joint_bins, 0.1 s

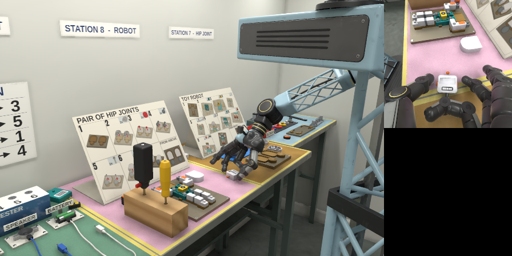R joints 69 106 54 97 -63 46 0, 554 -28 32, -10 65 -75, 99 15 0, 63, tips 0 -44 176, 30 89 179, 0 42 178, -30 -25 119. Torso joints 819. Camera -384 599 510, 87 -42 -27, -43 -90 1

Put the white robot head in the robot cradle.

128 128 128 127 129 128 126 107 128 128 128 128 128 128 128 128 128 128 128 128 128
